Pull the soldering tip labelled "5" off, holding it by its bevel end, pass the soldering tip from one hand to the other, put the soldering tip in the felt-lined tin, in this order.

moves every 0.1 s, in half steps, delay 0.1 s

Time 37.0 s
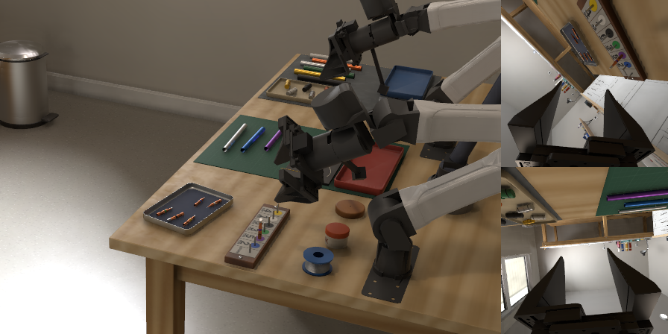C525 R550668736418551526478513403075 L517667588421553531504555416075

hold
R494498483500496500500 L497494490493502500500
R485494455499490498500 L490482476483506499460
R470490415499480498500 L484468454468512498460
R457484379496474498460 L478458434453520496479
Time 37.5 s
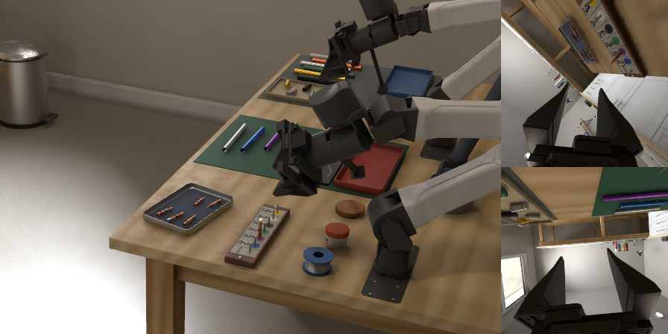C525 R548667732417551522482514403075 L516666586421554529505552415041

R450484352494468494460 L477454420443528495500
R448484340494468494479 L478456413437534492500
R447486336494468494500 L481460411436538487500
R451490334496468493500 L486462411438540486500
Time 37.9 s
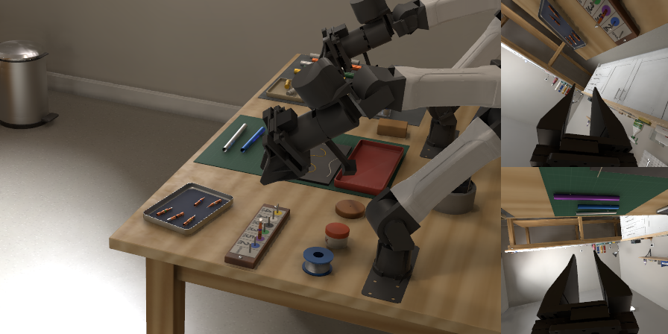C525 R539664705415553501507511401032 L509656573424562519498527404032

R450492329494468494500 L490468417444538485500
R451492326495468496500 L496478432454534486500
R455496321495468499500 L504488453467528487500
R459498317495466499500
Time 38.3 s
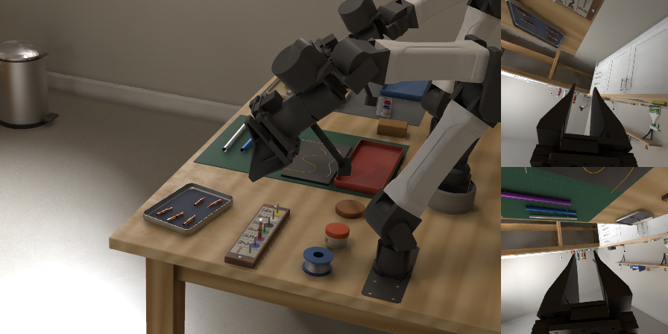C525 R534664681419557485525510404032 L506650562428568513487506401032

R464502314493466500500
R468504311493466500500 L511506498494508494500
R472510311493466500500 L508504502
R478514310495464499500
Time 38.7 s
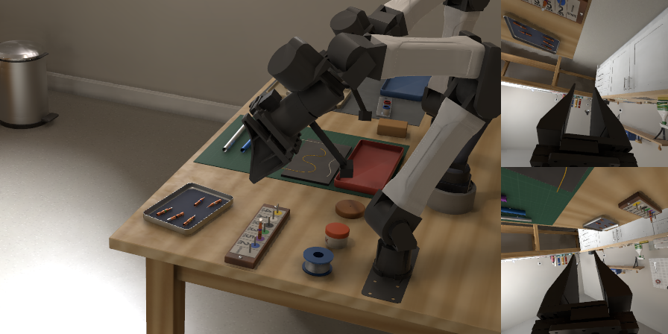C525 R529665653425558469543508410032 L507650559431571513481500402032

R483518309493464497500
R487522309493462497500
R484528308495462496500
R477536311495462496500
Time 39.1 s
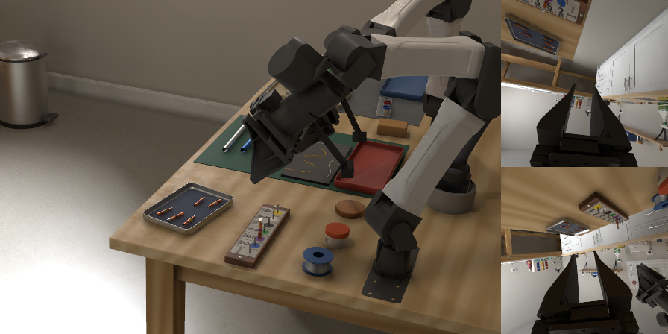C525 R526669621434559453561505421032 L507650560432572513481500402032

R463546324497464495500
R453556346500466493500
R452560379503472493500
R462556413505476492500
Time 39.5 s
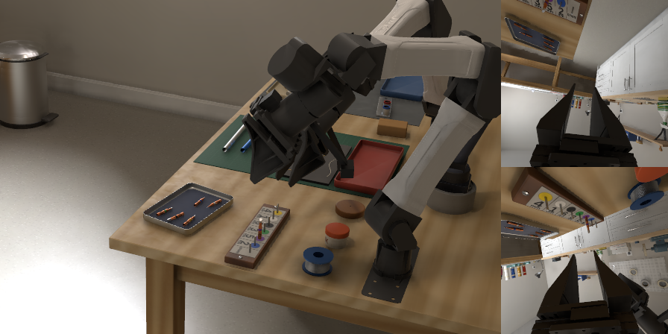C525 R518674595442556442572502430032 L507650560432572513481500402032

R479546450
R495532477
hold
R505514501
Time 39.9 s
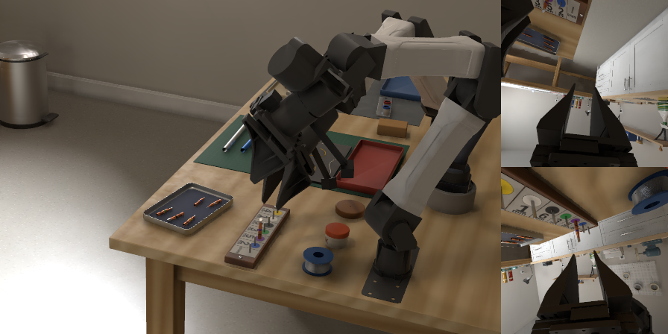C525 R515678588446558439576502435032 L507650560432572513481500402032

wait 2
R501512502
R494522501505496497500
R485536502508496498500
R479546501510496497500
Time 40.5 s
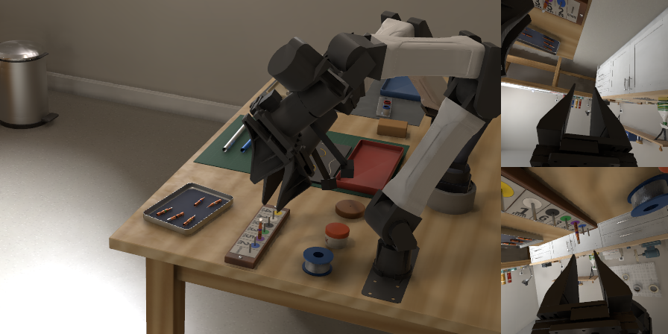C525 R514679588447559439576502435032 L507650560432572513481500402032

R479550496511498495500
R482544494509498495500
R488536491
hold
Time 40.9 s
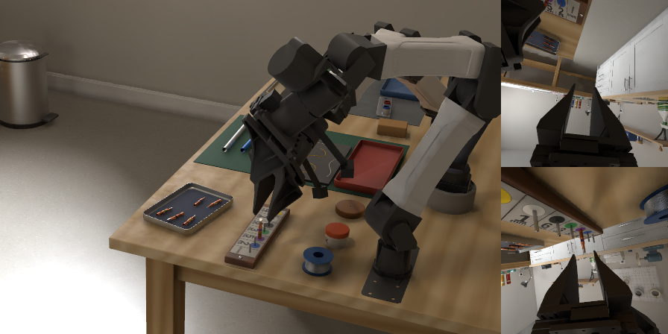C525 R510685586447560440577503436032 L507650560432572513481500402032

R500520500
hold
hold
hold
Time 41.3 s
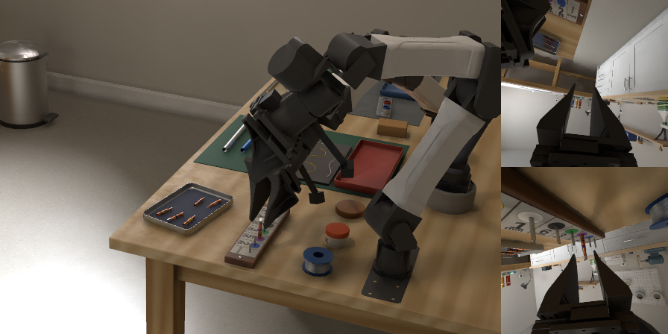C525 R509687586448562441576503436032 L507650560432572513481500402032

R502508503503498498468
hold
hold
hold
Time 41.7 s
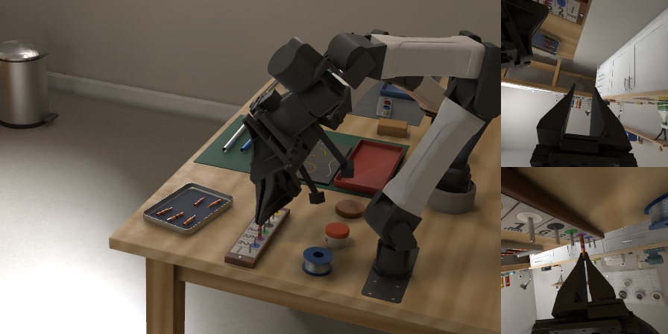C525 R510687585448562441577503436004 L507650560432572513481500402032

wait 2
R503498505503500498500
R504486507505500497500
R504472507
R505464509
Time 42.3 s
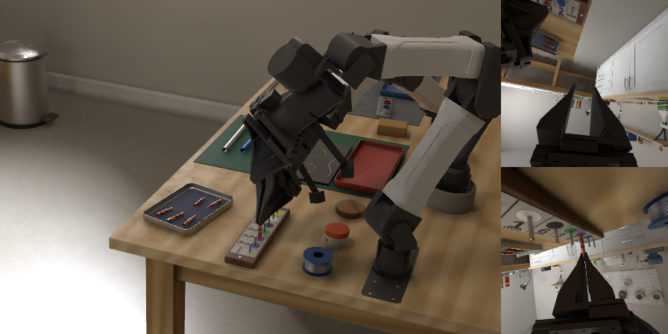C525 R510685585449562441577503436004 L507650560432572513481500402032

R503462510
R503468510
R505474516504506491500
R507484524501512483500
